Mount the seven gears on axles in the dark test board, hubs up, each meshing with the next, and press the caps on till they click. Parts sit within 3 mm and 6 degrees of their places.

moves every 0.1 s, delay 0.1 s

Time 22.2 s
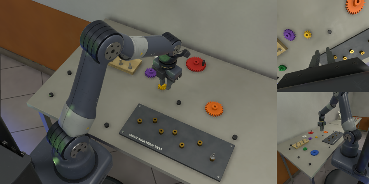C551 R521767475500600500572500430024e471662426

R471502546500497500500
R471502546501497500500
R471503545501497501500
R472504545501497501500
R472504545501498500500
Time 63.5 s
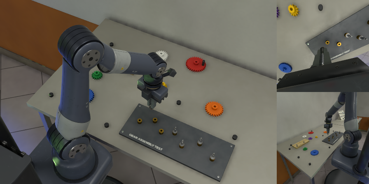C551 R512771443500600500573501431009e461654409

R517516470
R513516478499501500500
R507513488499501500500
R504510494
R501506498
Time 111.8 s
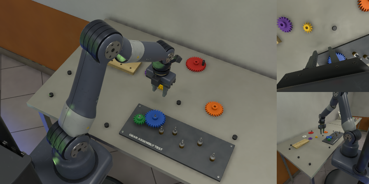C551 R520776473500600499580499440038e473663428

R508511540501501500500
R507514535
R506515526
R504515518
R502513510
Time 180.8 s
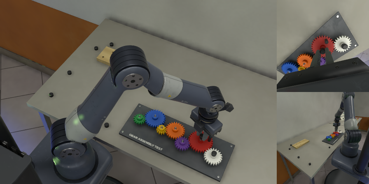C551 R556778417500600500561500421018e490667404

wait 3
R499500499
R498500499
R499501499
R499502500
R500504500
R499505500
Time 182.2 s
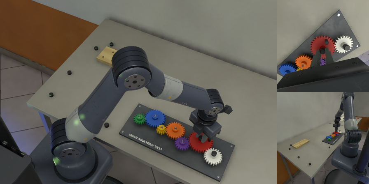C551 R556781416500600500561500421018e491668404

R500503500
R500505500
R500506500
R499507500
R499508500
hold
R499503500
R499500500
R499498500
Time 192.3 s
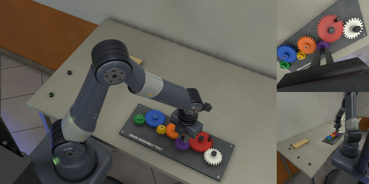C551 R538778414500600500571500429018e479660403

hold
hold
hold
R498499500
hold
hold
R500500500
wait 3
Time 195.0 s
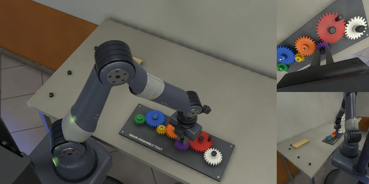C551 R538781414500600500571500429018e481661403

hold
R500504500
R499501500
R499499500
R500497500
R500497500
hold
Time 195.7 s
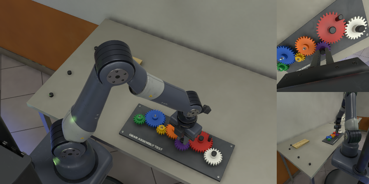C551 R538781414500600500571500429018e480661403

hold
R500501500
R500503500500500500510
R500502500500500500509
hold
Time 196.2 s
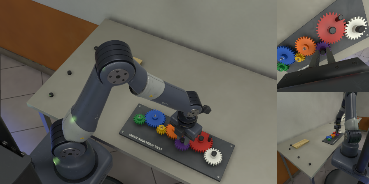C551 R538781414500600500571500429027e481661403

R499500500
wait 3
R500497500
R500494500
R500490499
R499486501501500499505
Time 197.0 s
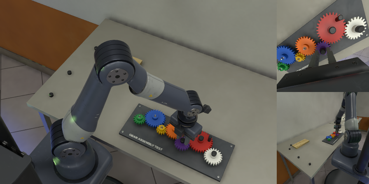C551 R538779414500600500571500429027e480660403

R493482511
R487480523500499500500
R481482536500498501500
R477486544500498501500
R475491547500498500500
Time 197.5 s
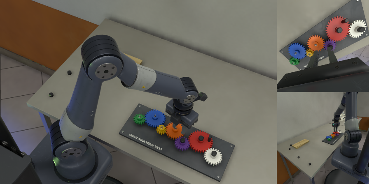C551 R532770426500600500572500431032e470657406

R474494548500497500500
R474495548501497500500
R474496549501497500500
R473497549
R474499549500498501500
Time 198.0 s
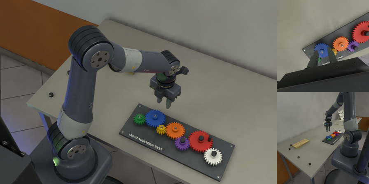C551 R519767453501600500575499434032e464656415

R474500548501497501500
R474500549501497501500
R474500549501498500500
R474502548501498500500
R474502548501497501500
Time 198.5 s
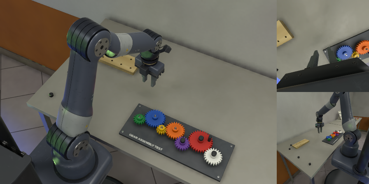C551 R505767480501600500578499438032e462659427

R475503548500497501500
R475504548500497500500
R474504547
R474504547501498501500
R475505547501497501500
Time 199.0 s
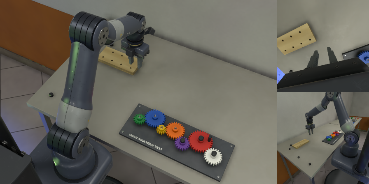C551 R491769506501600499581499442032e461667443

R475507548501497500500
R475507547501497500500
R475508546
R474510547501498500500
R475512547501497500500
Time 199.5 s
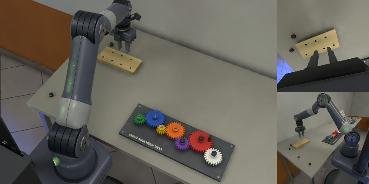C551 R478773533500600499584499445032e457681461

R476514545501497500500
R478516541501498501500
R481517535501498501500
R486519527
R490518518500499500500
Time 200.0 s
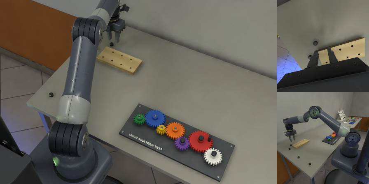C551 R467782556500600500586500449032e453702476

R495514510
R498510504
R500505500501500500500
R500502499
hold
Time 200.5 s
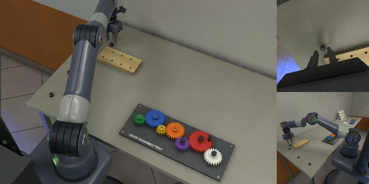C551 R464789560500600500587500450032e452708479

hold
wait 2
R501498498
hold
R501499498
hold
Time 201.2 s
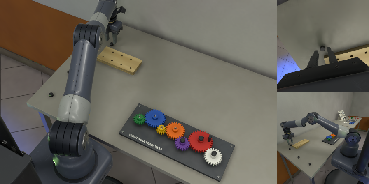C551 R465789560500600500587500450032e452708479

hold
R500502499
R500506500
R500509500
R500510499500500500494
R500508499
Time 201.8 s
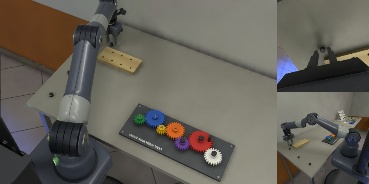C551 R465793560500600500587500450026e452710480

R501505499
R501502499
hold
R500499499501500500474
hold
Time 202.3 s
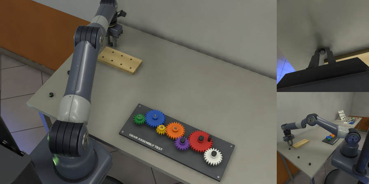C551 R465794560500600500587500450018e453711480

hold
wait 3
R500495498
R501490498
R503482494
R506476488
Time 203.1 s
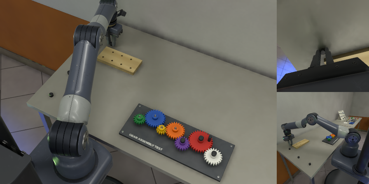C551 R465792560500600500587500450018e453708479

R512473477500501500500
R519474466499502500500
R523476458499503500500
R524480454500503500500
R525484452500503500500
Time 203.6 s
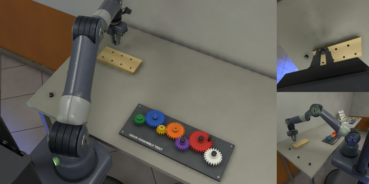C551 R475778541500600500585500447018e456685465

R526486452
R526489452499503500500
R526490451499503500500
R527491450500503500500
R526492451500503500500
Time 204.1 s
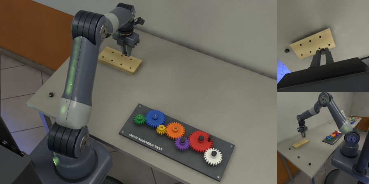C551 R487773517500600500582500443018e461670447

R526493451499503499500
R526495451499503499500
R527496451500503500500
R527496451500503500500
R527496451
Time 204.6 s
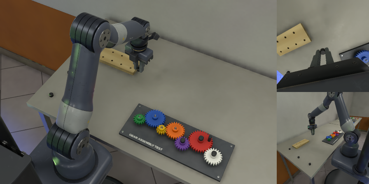C551 R502770488500600501578501438018e463661431

R526498451499502500500
R526499451499503500500
R526500451499503499500
R527500451499503499500
R527501451500503500500
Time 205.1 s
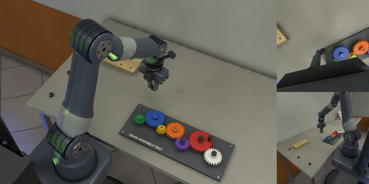C551 R514769464500600500576500435018e466658418

R526504451500503500500
R526505452499503499500
R524506455499503499500
R522508460
R518510468499501500500
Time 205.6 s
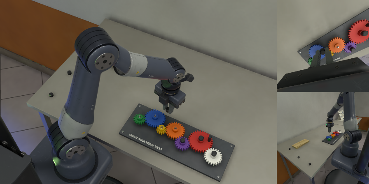C551 R529772436500600501572501430018e471658410

R513511476499502500500
R508510486
R504508493
R502505497
R501502499
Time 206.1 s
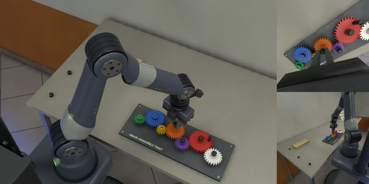C551 R533777429500600500571500429018e476659408

R500501500
hold
hold
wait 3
R499500501
hold
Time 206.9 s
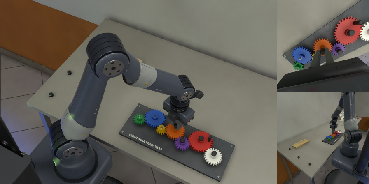C551 R533778429500600500571500429018e476659408

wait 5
R499501499
R499503499
R499505499
R500506499
R500506499
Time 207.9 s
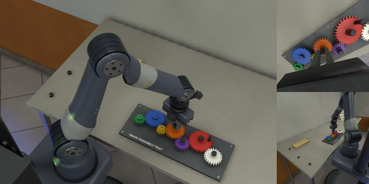C551 R532780429500600500571500429018e477660409

R500505500
R499503500
hold
hold
R500503500
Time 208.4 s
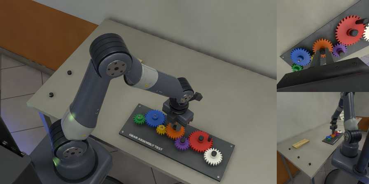C551 R532781429500600500571500429018e478660409

R500505500
R500506500
R500507500
R500507500
hold
R500504500
R500500500
R500498500
